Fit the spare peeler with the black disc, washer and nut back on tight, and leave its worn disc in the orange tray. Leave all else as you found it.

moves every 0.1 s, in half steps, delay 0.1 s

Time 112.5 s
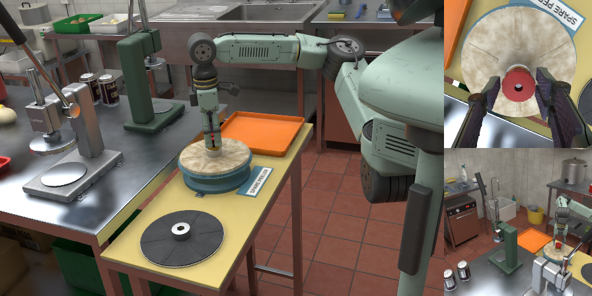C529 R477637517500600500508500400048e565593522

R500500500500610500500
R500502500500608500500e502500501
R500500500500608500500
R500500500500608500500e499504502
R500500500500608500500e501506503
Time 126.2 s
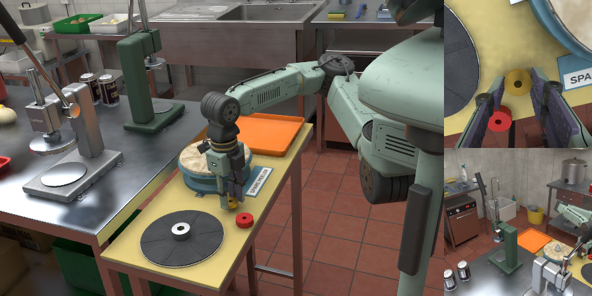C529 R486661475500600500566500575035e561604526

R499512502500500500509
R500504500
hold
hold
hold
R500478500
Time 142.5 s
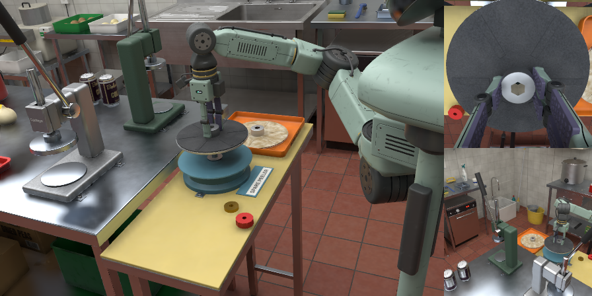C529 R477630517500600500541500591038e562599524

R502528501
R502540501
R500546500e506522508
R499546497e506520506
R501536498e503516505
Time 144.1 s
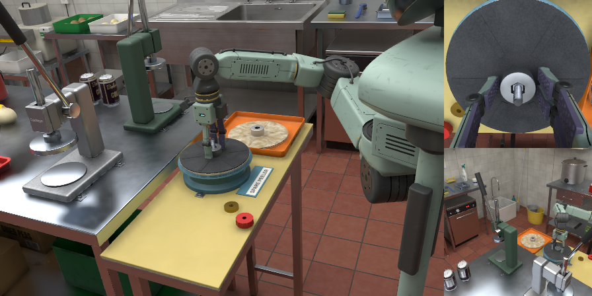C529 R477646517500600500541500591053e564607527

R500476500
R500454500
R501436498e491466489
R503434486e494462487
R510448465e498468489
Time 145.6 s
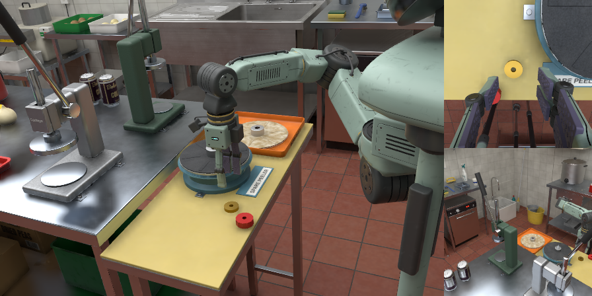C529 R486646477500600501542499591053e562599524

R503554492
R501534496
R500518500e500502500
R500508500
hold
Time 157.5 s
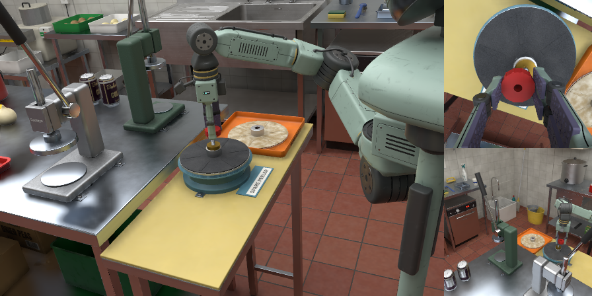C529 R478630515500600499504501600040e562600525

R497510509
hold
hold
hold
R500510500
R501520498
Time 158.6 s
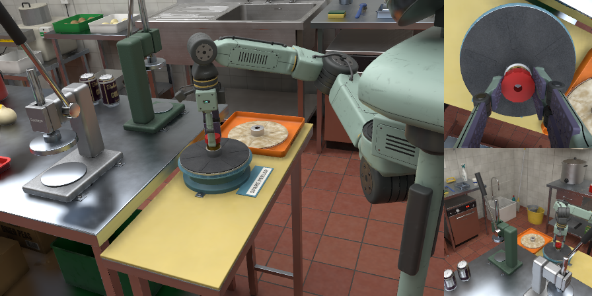C529 R477637517500600500504500600040e562604526

R500506500500546500500e506484496
R500506500500594500500
R500506500500610500500e509474492
R500506500498610499500e512468489
R500506500500612500500
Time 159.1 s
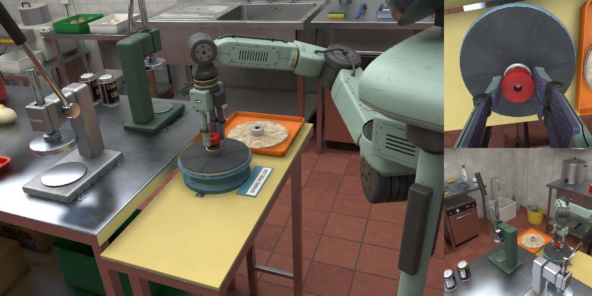C529 R477637517500600500563500577040e564599525

R500506500500614500500e510470489
R500506500500612500500
R500506500500612500500e505494497
R500506500500612500500
R500506500500612500500e501506503
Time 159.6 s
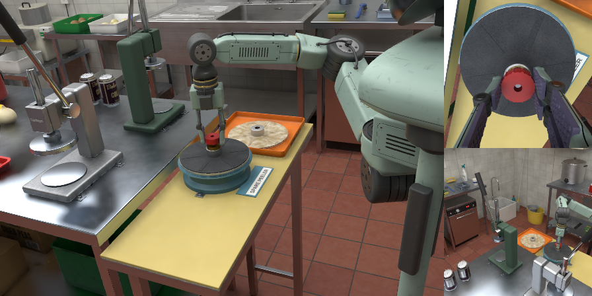C529 R477637517500600500599500483039e565593522

R500506500500610500500
R500506500500612500500e501508503
R500506500500610500500
R500506500500612500500e503506503
R500506500500612500500
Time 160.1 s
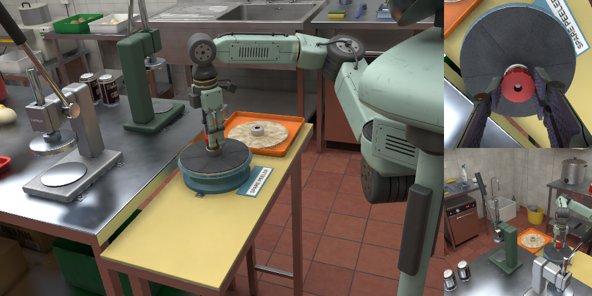C529 R477637517500600500536500407039e565593522

R500506500500612500500e501506503
R500506500500610500500
R500506500500610500500e502500501
R500506500500614500500e502500501
R500506500500610500500e501506503
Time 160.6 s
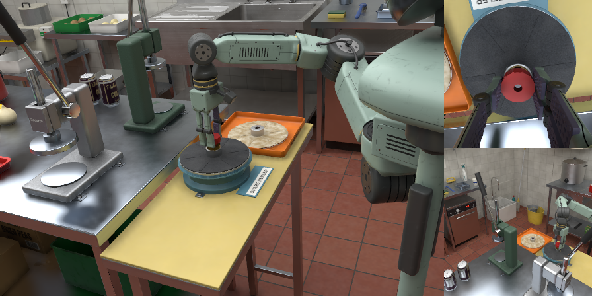C529 R477637517500600500437500422039e566593522

R500506500500614500500e501504503
R500506500500612500500e503506503
R500506500500612500500e499504502
R500506500500610500500
R500506500500612500500e500500500
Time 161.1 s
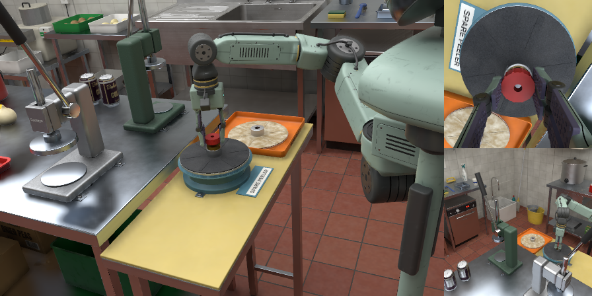C529 R477637517500600500400500506039e566593522

R500506500500612500500
R500506500500612500500
R500506500500604500500
R500506500500566500500e501492496
R500506500500526500500
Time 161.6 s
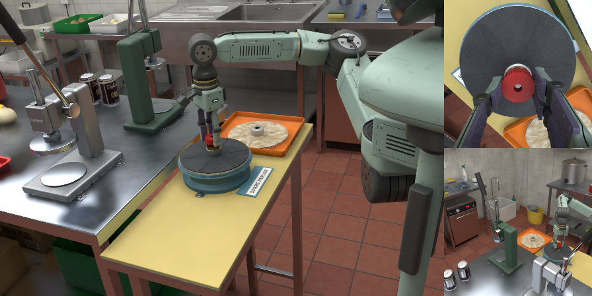C529 R477637517500600500458500591040e566589521

hold
hold
R500506500500500500510
R500506500500500500508
hold
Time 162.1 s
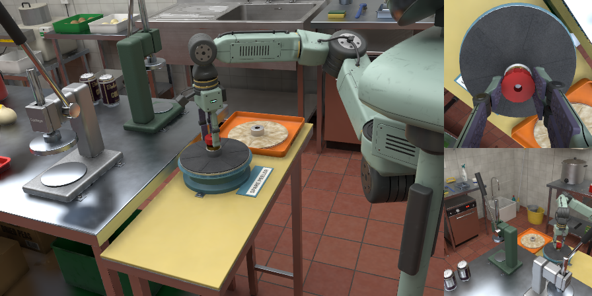C529 R477637517500600500462500593042e566589521

hold
R501498498500492500500
R500500500500454500500
R500500500500412500500
R500500500500394500500e491532514
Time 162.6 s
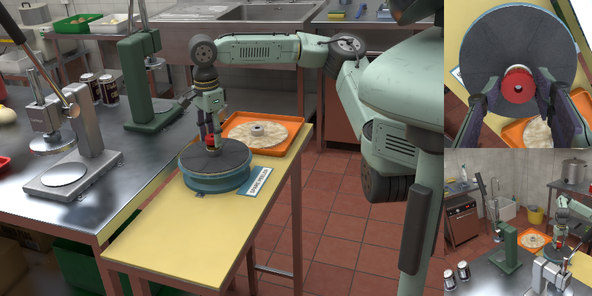C529 R477638517500600500441500581048e566591521

R500500500500392500500
R500500500500392500500
R500502500501390498500e489528509
R500500500501388498500
R500500500500390500500e497508503
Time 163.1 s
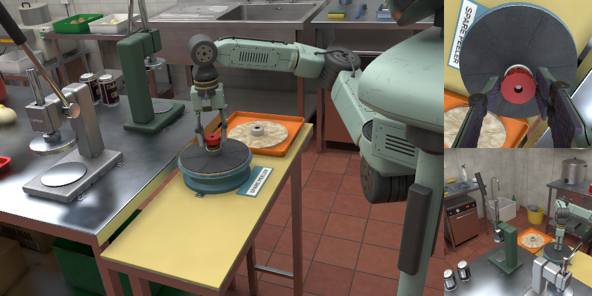C529 R477638517500600500400500490048e564601525

R498500499500390500500e503496499
R500500500502390501500e497506501
R500500500500392500500e500500500
R500500500500392500500e500498500
R500500500500392500500e503494499
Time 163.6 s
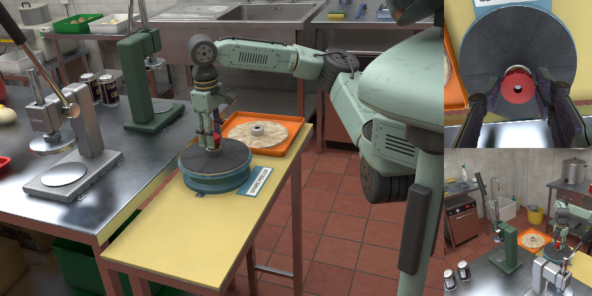C529 R477638517500600500458500409048e563602526

R500500500500388500500e501494498
R500500500500390500500e497506501
R500500500500388500500e501496498
R500500500500390500500e500498500
R500498500500392500500e499506502
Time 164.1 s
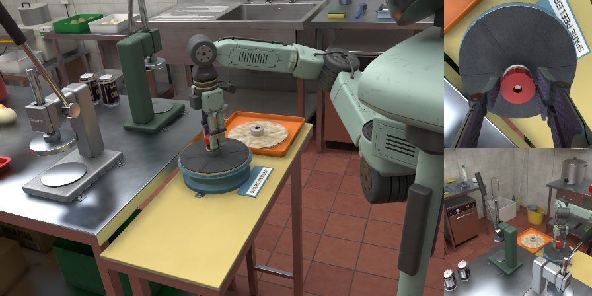C529 R477638517500600500558500419048e563601525

R498500499500392500500e501496498
R500500500500392500500e500502500
R500498500500390500500e502500501
R500500500500390500500e502500501
R500502500500388500500e502502501
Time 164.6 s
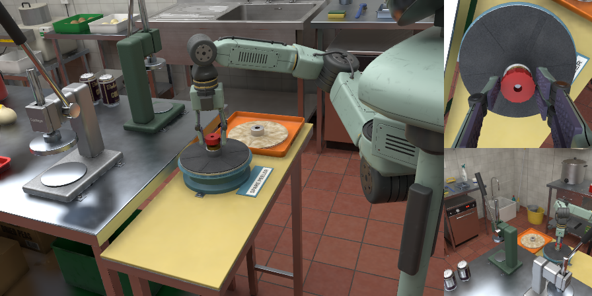C529 R477637517500600500600500498048e563602525

R500500500500398500500e505492497
R500500500500438500500
R500498500500476500500
hold
R500500500500500500481
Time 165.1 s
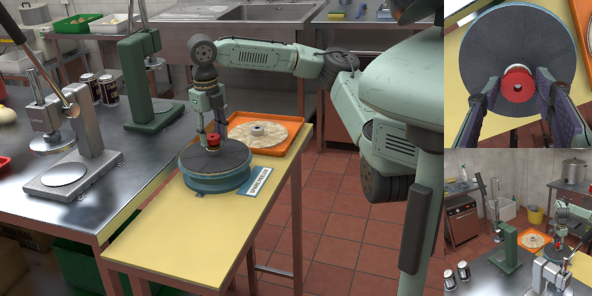C529 R477637517500600500577500564048e563601525

hold
hold
hold
hold
hold
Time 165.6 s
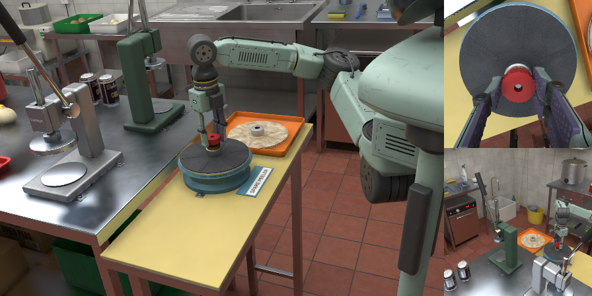C529 R477637517500600500577500564040e563601525

hold
hold
R499500502500508500500
R499500502500546500500e506482494
R499500502500588500500
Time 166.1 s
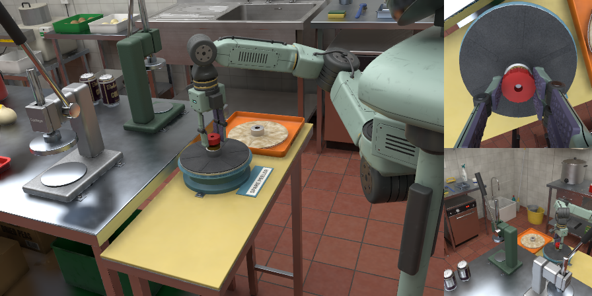C529 R477637517500600500581500558039e563601525

R499500502500608500500e510468489
R502500501500612500500
R502502501500612500500
R502500501500612500500e504488495
R502500501500610500500
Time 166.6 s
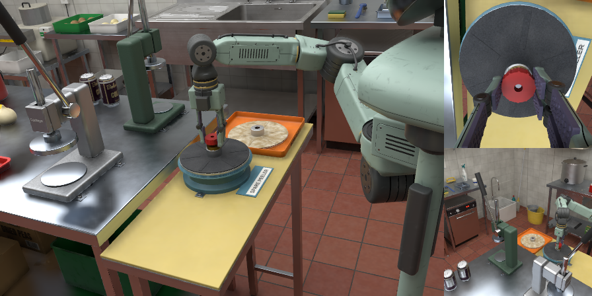C529 R477637517500600500593500463039e565594523

R502500501500612500500e503498499
R502500501500612500500
R502500501500612500500e501504503
R503500499500610500500
R503500499500610500500e499508504
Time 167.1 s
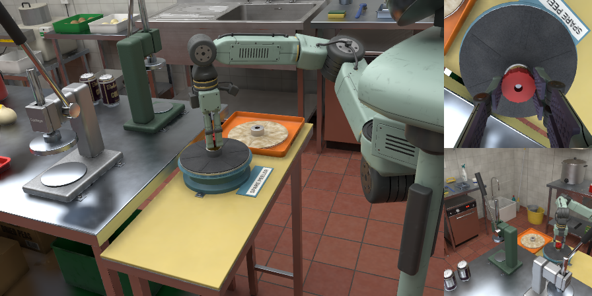C529 R477638517500600500514500401039e566593522

R503500499500610500500
R503500499500612500500e500500500
R501500498500610500500
R501500498500612500500e500500500
R501500498500610500500e499506502
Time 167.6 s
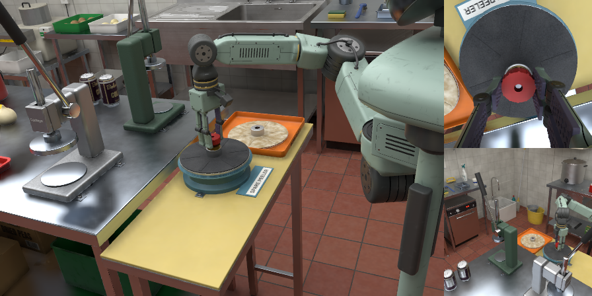C529 R477638517500600500421500438039e566592522

R501500498500610500500
R501500498500610500500e500500500
R501500498500610500500
R499500497500610500500e497506503
R499500497500612500500
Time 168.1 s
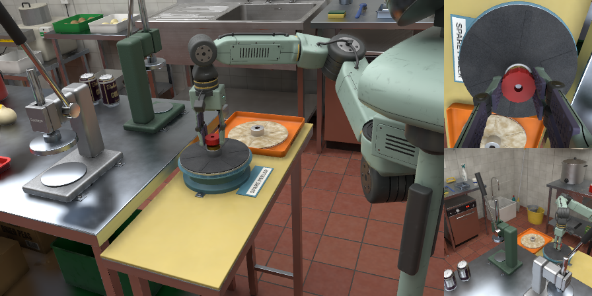C529 R477638517500600500407500537039e566592522

R498500499500610500500
R498500499500604500500e505468485
R498500499500564500500
hold
hold
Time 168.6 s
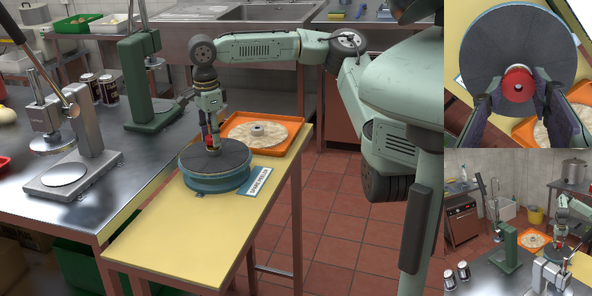C529 R477638517500600500462500593039e566588520

R498500499500500500500
hold
R498500499500500500510
R498500499500500500509
R500500500
hold
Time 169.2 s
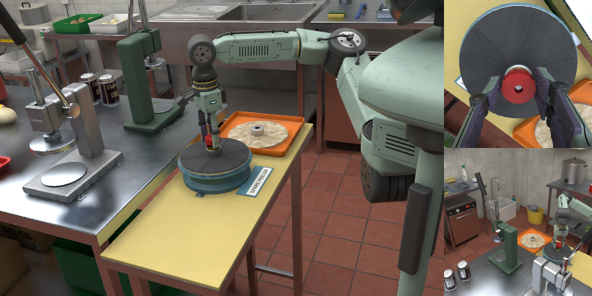C529 R477638516500600500463500593048e566588520

R501500503500490500500
R500500500500452500500
R500500500500412500500e496528513
R500502500500396500500
R500500500500392500500e493534515
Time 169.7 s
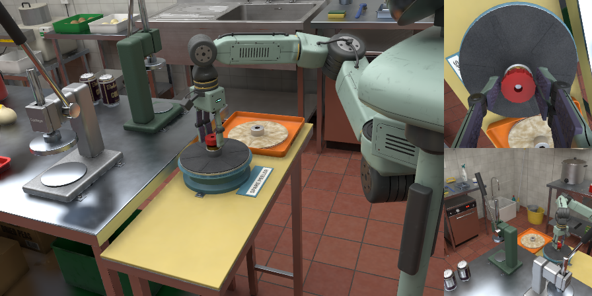C529 R477638517500600500427500568048e566591522

R498500499500388500500
R498500499500388500500e490530511
R500502500500388500500
R502500501501390498500e491526508
R500500500501390498500e496506501
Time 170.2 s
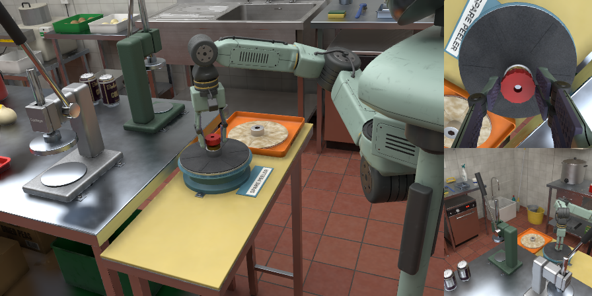C529 R477638517499600500404499471048e564601525

R498500499500388500500e501496498
R500500500500392500500e500500500
R500500500500392500500e503494499
R500500500500390500500e497504501
R500500500500390500500e500500500
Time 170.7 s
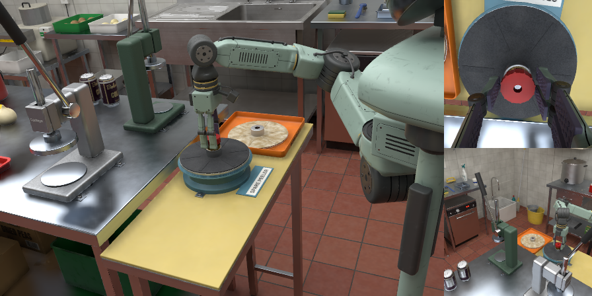C529 R477638517500600500478500403048e563601525

R500500500500390500500e501496498
R500500500500390500500e497506501
R500500500500392500500e500498500
R500500500500390500500e502500501
R500500500500390500500e499506502
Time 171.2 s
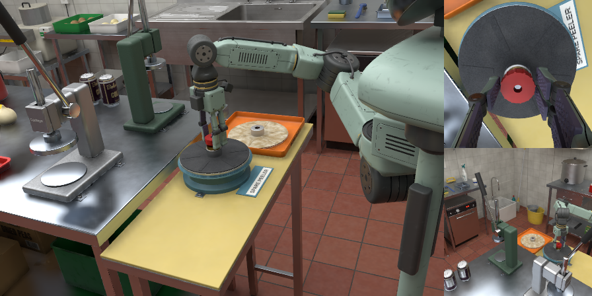C529 R477638517500600500573500431048e563602525

R500500500500388500500e503496499
R500500500500390500500e500502500
R500500500500390500500e502502501
R498500499500392500500e503496499
R500500500500396500500
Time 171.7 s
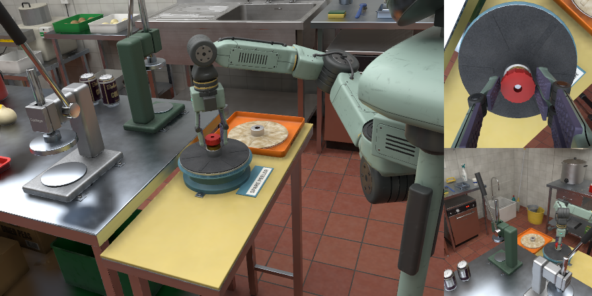C529 R477638517500600500596500528048e563602526

R500500500500436500500e499512504
R500502500500478500500
hold
R500500500500500500481
hold
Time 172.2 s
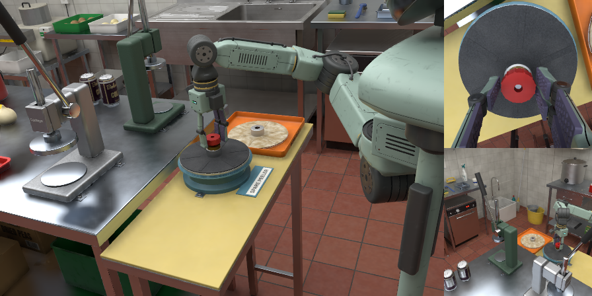C529 R477638517500600500578500563048e563603526

hold
hold
hold
hold
hold
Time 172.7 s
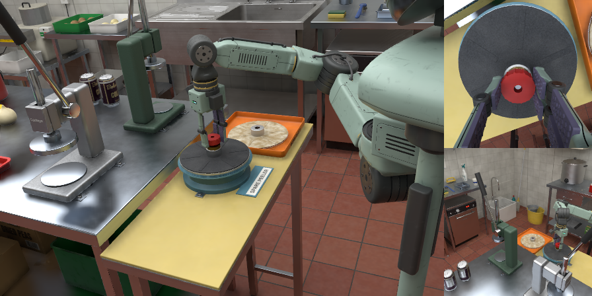C529 R477638517500600500578500563040e563603526

hold
R500500500500508500500
R500500500500546500500
R500500500500588500500e509476492
R500500500500606500500
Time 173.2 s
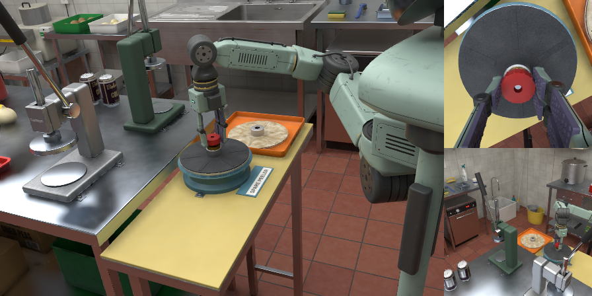C529 R477638517500600500591500542039e563603526

R500500500500608500500e510468489
R500500500500612500500
R500500500500614500500e511466487
R500500500500610500500e507480492
R500500500500610500500e503492497
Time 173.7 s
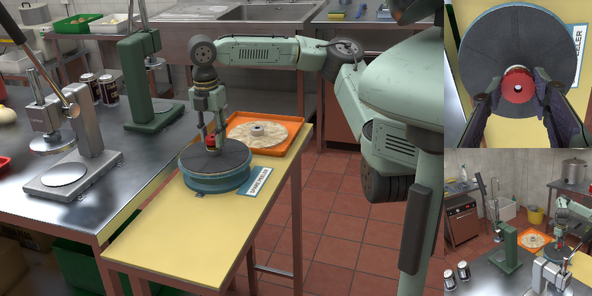C529 R477638517500600500588500452039e565594523

R500500500500610500500e501504503
R500500500500612500500e502502501
R500500500500612500500
R500500500500608500500e500500500
R500500500500612500500e499504502
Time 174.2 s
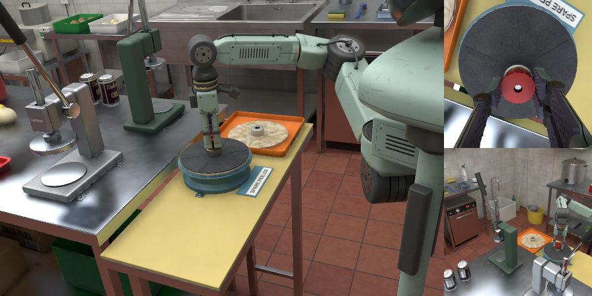C529 R477638517500600500493500400039e566593522

R500500500500612500500e499508504
R500500500500608500500
R500500500500612500500e500500500
R500500500500612500500
R500500500500610500500e497504501
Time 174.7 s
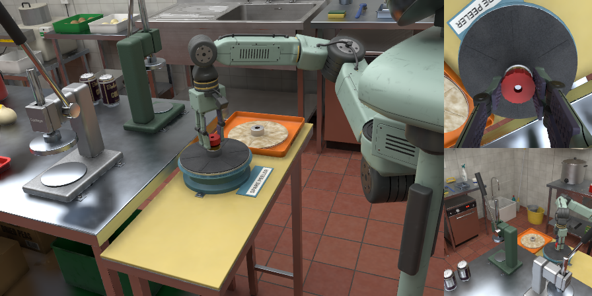C529 R477638517500600500410500456039e566593522

R500500500500610500500
R500500500500612500500e498498499
R500500500500612500500e496500501
R500500500500612500500
R500500500500610500500e502488494
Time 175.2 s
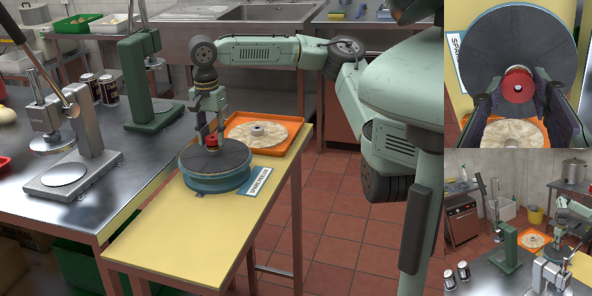C529 R477638517500600500417500556039e566593522

R500500500500602500500e501496498
R500500500500566500500
hold
R500500500500504500500
hold
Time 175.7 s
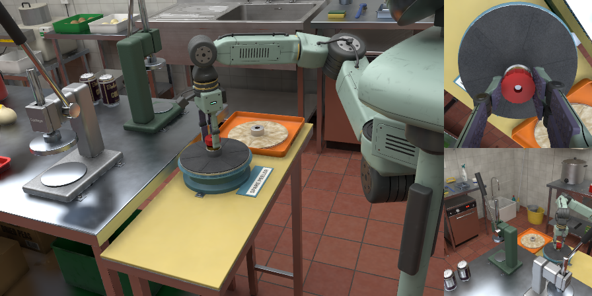C529 R477638517500600500463500593039e566591521

R500500500500500500510
R500500500500500500509
hold
hold
R500500500500492500500
R500500500500458500500
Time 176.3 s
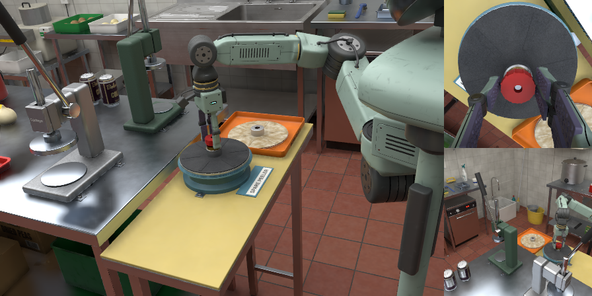C529 R477638517500600500463500593048e566591521

R500500500500420500500
R500500500500402500500e492528512
R500500500500398500500
R500500500500396500500
R500502500501398498500e491526508
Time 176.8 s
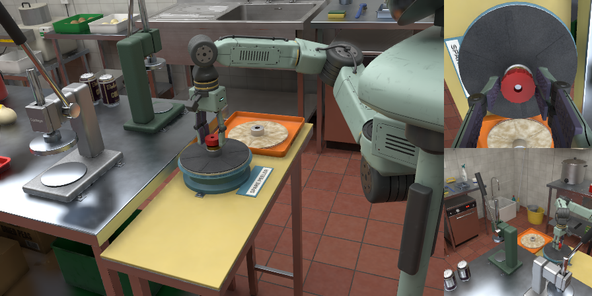C529 R477638517500600500417500555048e565598524

R500500500501398498500
R500498500500398500500e497506501
R500500500500398500500e503494499
R500500500500400500500e497502501
R498500499500398500500e501494498
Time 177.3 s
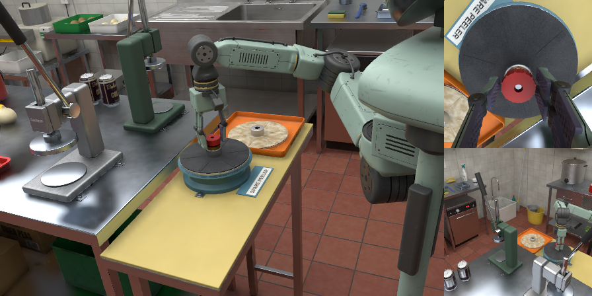C529 R477638517500600500411500454048e564602526

R500502500500396500500e501496498
R500500500500398500500e499506502
R500500500500398500500e501494498
R500500500500400500500
R500498500500400500500e495510503
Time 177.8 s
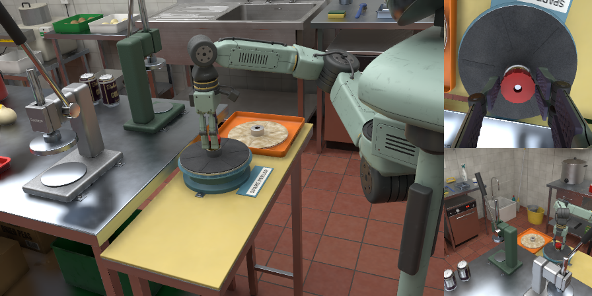C529 R477638517500600500479500402048e563602525

R498500499500396500500e501494498
R500500500502398501500e503496499
R500500500500398500500e504496499
R500500500500396500500e503494499
R500500500500398500500
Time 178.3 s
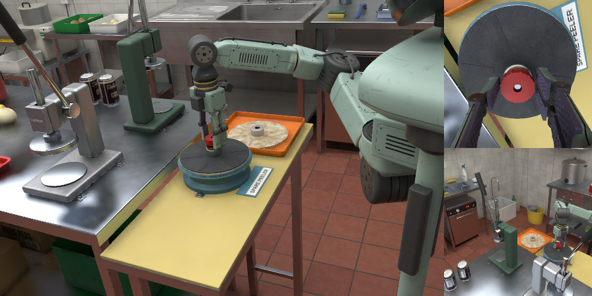C529 R477638517500600500575500434048e563602525

R500500500500400500500e500502500
R500502500500400500500e503490497
R502500501500398500500e502502501
R500498500500398500500e503496499
R498500499500406500500e503496499
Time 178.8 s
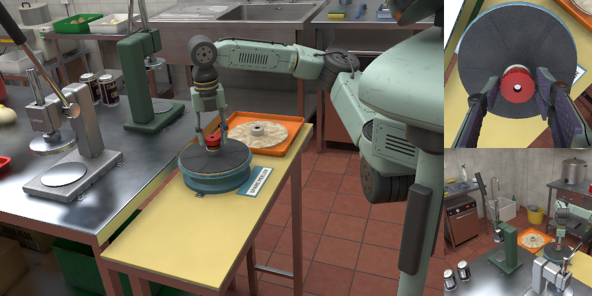C529 R477638517500600500597500524048e563602526

R500500500500442500500
hold
R500500500500498500500
R500500500500500500481
hold
